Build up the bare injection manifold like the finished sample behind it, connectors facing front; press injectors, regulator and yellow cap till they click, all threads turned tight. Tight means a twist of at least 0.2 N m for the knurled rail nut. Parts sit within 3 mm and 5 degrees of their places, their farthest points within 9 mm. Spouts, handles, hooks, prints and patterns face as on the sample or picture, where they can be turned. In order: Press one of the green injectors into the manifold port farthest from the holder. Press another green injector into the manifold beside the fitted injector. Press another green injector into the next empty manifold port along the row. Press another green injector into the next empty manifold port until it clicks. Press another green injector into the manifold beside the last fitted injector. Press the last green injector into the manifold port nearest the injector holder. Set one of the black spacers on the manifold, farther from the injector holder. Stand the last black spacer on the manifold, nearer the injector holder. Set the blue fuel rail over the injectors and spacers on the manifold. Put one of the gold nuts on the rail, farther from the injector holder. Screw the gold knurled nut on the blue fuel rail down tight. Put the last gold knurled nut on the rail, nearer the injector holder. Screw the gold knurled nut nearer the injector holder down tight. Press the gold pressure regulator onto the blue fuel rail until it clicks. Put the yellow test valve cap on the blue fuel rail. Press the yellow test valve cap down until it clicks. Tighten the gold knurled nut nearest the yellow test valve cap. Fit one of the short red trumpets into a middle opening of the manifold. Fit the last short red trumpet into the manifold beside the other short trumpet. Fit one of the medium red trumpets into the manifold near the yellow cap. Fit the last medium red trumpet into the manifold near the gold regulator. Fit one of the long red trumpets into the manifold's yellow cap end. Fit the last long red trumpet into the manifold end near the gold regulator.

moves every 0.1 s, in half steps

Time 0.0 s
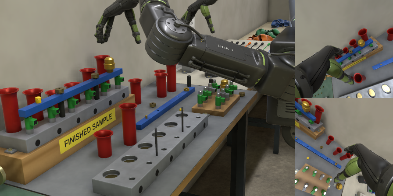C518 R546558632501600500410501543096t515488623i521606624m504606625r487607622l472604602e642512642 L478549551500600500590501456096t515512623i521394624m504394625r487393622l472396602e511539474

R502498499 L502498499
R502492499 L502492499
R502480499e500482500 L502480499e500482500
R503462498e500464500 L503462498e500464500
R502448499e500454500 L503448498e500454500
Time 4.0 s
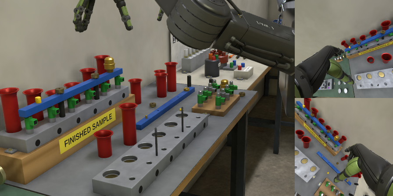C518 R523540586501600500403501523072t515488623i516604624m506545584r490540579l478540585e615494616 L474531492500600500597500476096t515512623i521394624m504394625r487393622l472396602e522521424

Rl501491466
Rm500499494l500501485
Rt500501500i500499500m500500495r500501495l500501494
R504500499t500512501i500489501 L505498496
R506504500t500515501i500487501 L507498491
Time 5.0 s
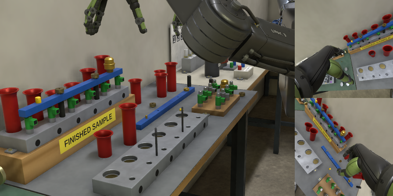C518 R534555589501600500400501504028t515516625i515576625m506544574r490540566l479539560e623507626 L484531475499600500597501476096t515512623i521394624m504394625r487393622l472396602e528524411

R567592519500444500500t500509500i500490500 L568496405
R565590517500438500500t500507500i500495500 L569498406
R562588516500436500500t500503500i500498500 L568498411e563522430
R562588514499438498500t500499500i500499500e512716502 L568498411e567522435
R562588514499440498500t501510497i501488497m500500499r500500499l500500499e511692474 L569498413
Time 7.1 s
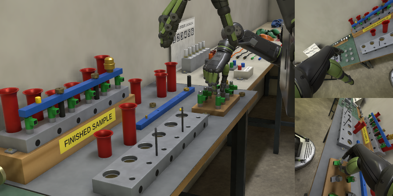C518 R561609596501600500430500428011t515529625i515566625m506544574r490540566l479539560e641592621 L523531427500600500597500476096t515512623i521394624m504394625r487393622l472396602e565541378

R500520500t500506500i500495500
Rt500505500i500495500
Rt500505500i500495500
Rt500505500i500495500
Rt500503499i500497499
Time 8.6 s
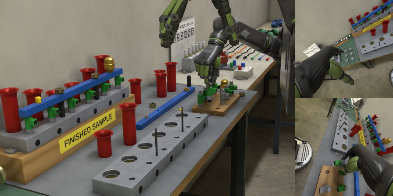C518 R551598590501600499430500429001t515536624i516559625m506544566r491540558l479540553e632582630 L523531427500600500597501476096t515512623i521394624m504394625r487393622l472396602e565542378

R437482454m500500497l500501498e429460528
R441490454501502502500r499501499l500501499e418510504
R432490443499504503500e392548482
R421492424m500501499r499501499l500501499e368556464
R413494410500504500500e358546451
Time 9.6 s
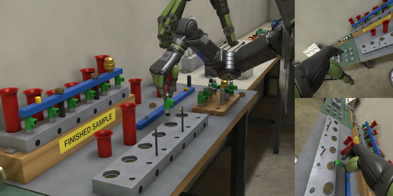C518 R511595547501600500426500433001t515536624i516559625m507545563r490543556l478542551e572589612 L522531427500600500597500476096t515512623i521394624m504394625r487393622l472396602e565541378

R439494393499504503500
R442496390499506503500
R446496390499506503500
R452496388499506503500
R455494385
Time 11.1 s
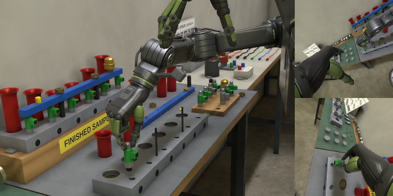C518 R486598463499600501420499440001t515536624i516559625m507545563r490544556l478542551e538557548 L523531427500600500597500476096t515512623i521394624m504394625r487393622l472396602e565541378

R503510497e500492494
R503502501e499490498
Re499494498
hold
hold
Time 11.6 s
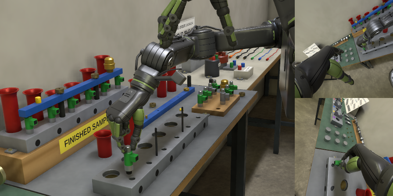C518 R486600462499600500420499440001t515536624i516559625m507545563r490544556l478542551e538555548 L523531427500600500597500476096t515512623i521394624m504394625r487393622l472396602e564542378

hold
hold
R503498503
R505496502
R505496502
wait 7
R504498500
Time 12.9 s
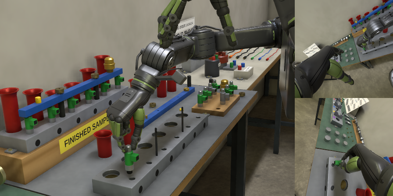C518 R486599463499600499420499440001t515536624i516559625m507545563r490544556l478542551e538555549 L522531427500600500597500476096t515512623i521394624m504394625r487393622l472396602e564542378

R508500499e500492496
R509508496499496498500e502492499
R507516497497494499500e501502497
R506520500e500510496
R504514500e501506497
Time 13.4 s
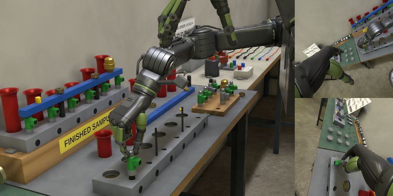C518 R488603462500600498422499438001t515536624i516559625m507545563r490544556l478542551e538555549 L522531427500600500597501476096t515512623i521394624m504394625r487393622l472396602e565541378

R503512503
hold
hold
hold
R501502502
R501508502
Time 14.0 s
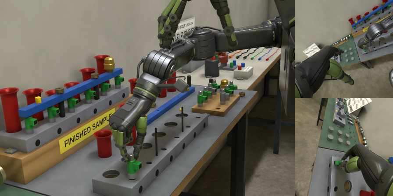C518 R488605462500600498422499438001t515536624i516559625m507545563r490544556l478542551e538556549 L522531427500600500597500476096t515512623i521394624m504394625r487393622l472396602e565541378

R503512501
R503516503
R503522503
R501528504
R501534504
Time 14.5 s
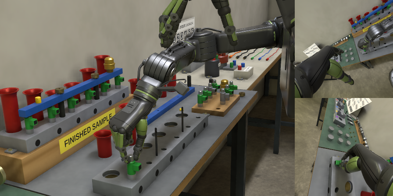C518 R488606461499600497422498438001t515536624i516559625m507545563r490544556l478542551e538557549 L523531427499600500597501476096t515512623i521394624m504394625r487393622l472396602e565541378

R501538504
hold
Rt501507498i501493498r500499500l500500501
Ri501494498m500499502r500499502l501499502
hold
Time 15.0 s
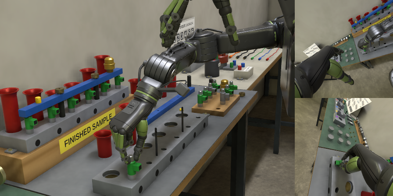C518 R488606461499600497422497438001t514536624i516559625m507545564r490543557l478541552e538558548 L523531427499600500597501476096t515512623i521394624m504394625r487393622l472396602e565542378

Rm500499503r500499503l501499502
R500524504
R500514504
R501506504
R501500504t501505499i501495499m500500501l500500501
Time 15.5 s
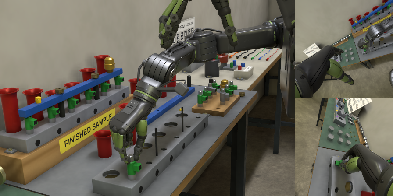C518 R488606461500600498422499438001t514535624i516559625m507544566r490542560l479540554e538557548 L523531427500600500597500476096t515512623i521394624m504394625r487393622l472396602e565542378

R501498504t500502500i500498500l500500501
R501498504t500499500i500501500m500500499l500500499
Rt500498500i500503500m500500499l500500499
Rt500496500i500505500
Rt500492500i499508500m500499503r500500502l500500502
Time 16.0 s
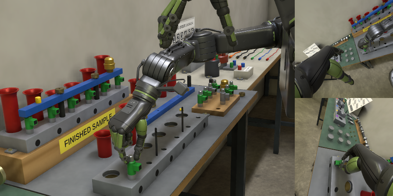C518 R488606462500600498422499438006t515532624i516562625m507544566r490542560l478540553e538557549 L522531427500600500597500476096t515512623i521394624m504394625r487393622l472396602e565541378

Rt500491499m500498504r500498503
Rt500495500i499503500m500498504r500498504
Rm500500502r500499503l500500502
R503492501m500500502r500500502
R503484501r500500502
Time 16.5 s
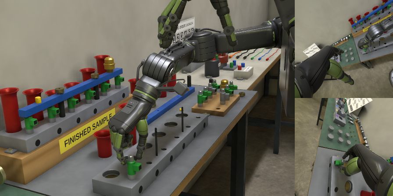C518 R488606462500600498422499438015t514525624i515568625m507542571r490540564l478540557e538557549 L522531427500600500597500476096t515512623i521394624m504394625r487393622l472396602e565541378

R503468503m500501502l501500502
R504456511
R505454539e494472535
R509462567500498500500m499501501l500499501 Le506502498
R517474597m499501502
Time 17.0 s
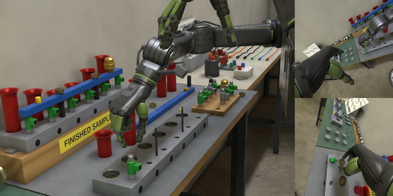C518 R488598467500600499422499438016t514525624i515568625m507543573r490540566l479540559e537551557 L522531427500600500597500476096t515512623i521394624m504394625r487393622l472396602e564542378

R522482616
R527494625499498498500
R533496622499496498500
R538498623502496499500
R539500622502496499500
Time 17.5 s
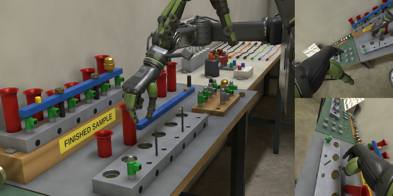C518 R495594501499600498423498436016t514525624i515568625m506543574r490540566l478539559e543552589 L522531427500600500597500476096t515512623i521394624m504394625r487393622l472396602e565541378

R541498621501494497500e558502608
R543498621501494497500e566498601 Le502502499
R545498620502494499500e571498594
R547502619e583508592
R549496618499496498500e591502584
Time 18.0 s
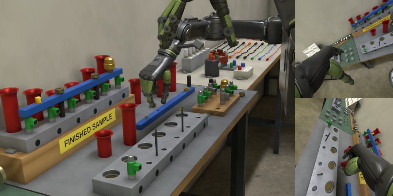C518 R506594533500600499426499433016t514525624i515568625m506543574r490540566l478539559e562553617 L522531427500600500597500476096t515512623i521394624m504394625r487393622l472396602e565542378

R551496618499494498500
R554500616501494497500
R555496614502494499500
R557498613
R557498613500496500500
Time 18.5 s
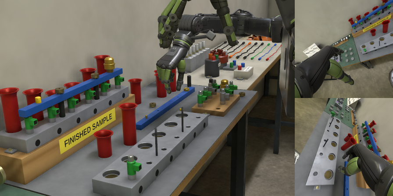C518 R520594564500600499429500429016t514525624i515568625m506543574r490540566l478539559e591554634 L522531427500600500597500476096t515512623i521394624m504394625r487393622l472396602e565542378

R561498611500496500500
R565498610502496499500
R568500607501496497500
R569504604
R564512591
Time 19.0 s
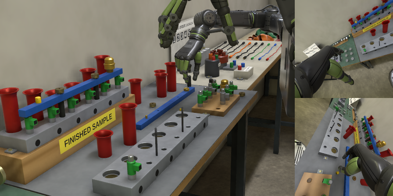C518 R537594593501600499432500427016t514525624i515568625m506543574r490540566l478539559e622551638 L523531427500600500597500476096t515512623i521394624m504394625r487393622l472396602e565542378

R555518573502498499500
R537524546
R520528522
R507520508
R503510501
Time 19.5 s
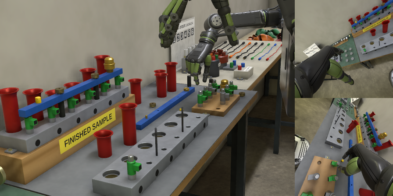C518 R546600604501600499432500426016t514525624i515568625m506543574r490540566l478539559e633549637 L523531427500600500597500476096t515512623i521394624m504394625r487393622l472396602e565542378

hold
hold
R500498500
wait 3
R497500499
R497500497
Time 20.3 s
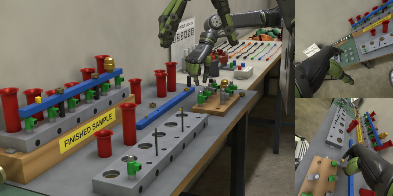C518 R546601604501600500432500426016t514525624i515568625m506543574r490540566l478539559e633549637 L523531427500600500597500476096t515512623i521394624m504394625r487393622l472396602e565542378

hold
hold
hold
R500502500
R500506500
R501520502
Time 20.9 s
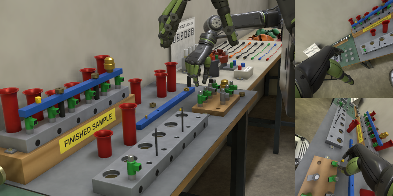C518 R546602604501600500432500426016t514525624i515568625m506543574r490540566l478539559e633549637 L523531427500600500597500476096t515512623i521394624m504394625r487393622l472396602e565542378

R501532502
R500538500
R500534500t500505500i500496500
R500522500
R500510500t500505500i500496500
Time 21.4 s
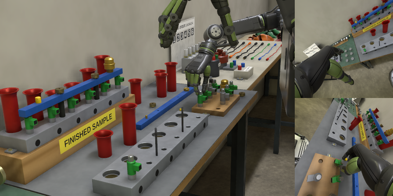C518 R545610604501600499432500426010t515529624i515565625m506543574r490540566l478539559e632550637 L523531427500600500597500476096t515512623i521394624m504394625r487393622l472396602e565542378

Rt500504500i500496500
Rt500504500i500496500
Rt500504500i500496500
Rt500504500i500496500
Rt500504500i500496500
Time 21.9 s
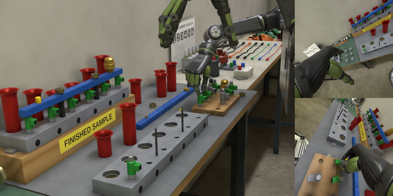C518 R545610604501600500432500426003t515534625i515561626m506543574r490540566l478539559e632550637 L523531427500600500597500476096t515512623i521394624m504394625r487393622l472396602e565542378

Rt500502499i500498499
Rt501507498i501493498m500500498r500501499l501500499
Rt502512496i502488496m500500497r500500497l501500497
Rt501514495i502487495m500500497
R500494500t501515495i502487495m500500497r500500497l501500497
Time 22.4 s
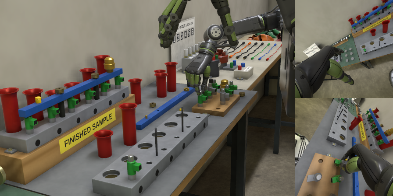C518 R545610604501600500432500426001t515535624i516559625m506544572r490540563l479539556e632550637 L523531427500600500597500476096t515512623i521394624m504394625r487393622l472396602e565542378

R500486500m500500497r500500497
R500466500m500500497r500500497l500501498
R499448498m500500497r500500497l500500498
R485438484
R469440465t502514495m500500497r500501497l500501498
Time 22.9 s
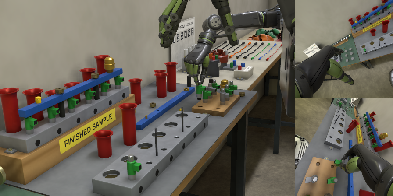C518 R543599602501600500432500427001t514535624i516559625m506544567r490540559l479539553e631549637 L523531427500600500597500476096t515512623i521394624m504394625r487393622l472396602e565542378

R447452437
R433466412m500500497e409510508 Le500502500
R430474399498498501500e391502502
R433472395m500501497r500501499l500501499e388502493
R440474390501498502500e384504483
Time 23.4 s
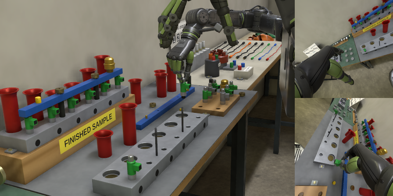C518 R526591577501600500433500426001t515536624i516559625m506545563r490541557l478541551e606551638 L523531427500600500597500476096t515512623i521394624m504394625r487393622l472396602e565542378

R443474389501498502500e382498473
R446472386r499501499e383490464
R449474387498498501500
R453474385498496501500
R457474386
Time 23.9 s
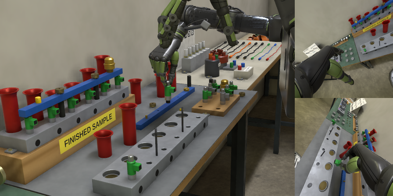C518 R512584547501600500435500424001t515536624i516559625m506545562r490542556l478542551e575550627 L522531427500600500597500476096t515512623i521394624m504394625r487393622l472396602e565542378

R460474382501496502500
R462474382e411476421
R467474382499496503500e418474412
R468472381e427476406
R472476380e434476399
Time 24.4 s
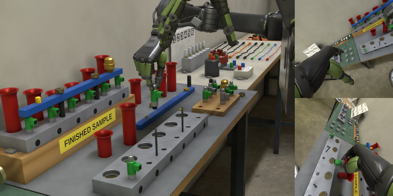C518 R502578514500600500437500422001t515536624i516559625m506545562r490542556l478542551e551543604 L522531427500600500597500476096t515512623i521394624m504394625r487393622l472396602e565541378

R475482381498498501500e444478395
R479492381
R484508384499498503500
R493536406
R500560434
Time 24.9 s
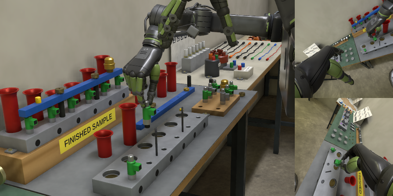C518 R498580486500600500438500421001t515536624i516559625m506545562r490542556l478542551e540542577 L522531427500600500597500476096t515512623i521394624m504394625r487393622l472396602e565541378

R502578467
R503584490e496542491
R503568503e498530501
R503546503
R503524501
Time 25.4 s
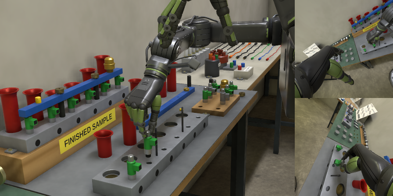C518 R498599482500600499438499421001t515536624i516559625m506545562r490542556l478542551e539551574 L522531427500600500597500476096t515512623i521394624m504394625r487393622l472396602e564542378

R503508501
hold
R503498503
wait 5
R505496502
hold
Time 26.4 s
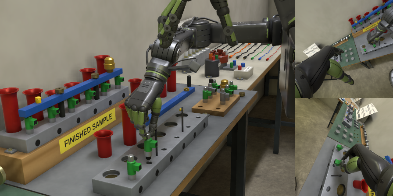C518 R498600482500600499438499421001t515536624i516559625m506545562r490542556l478542551e539552574 L522531427500600500597500476096t515512623i521394624m504394625r487393622l472396602e564542378

hold
hold
R503502503497500499500
R501508504496502500500
R501518504
R503522501
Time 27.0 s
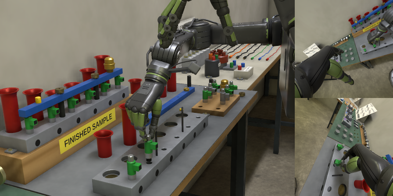C518 R498602482500600498438498422001t515536624i516559625m506545562r490542556l478542551e539553575 L522531427500600500597500476096t515512623i521394624m504394625r487393622l472396602e564542378

R503516501t503514496r500501500
R503506501
R503500501
hold
hold
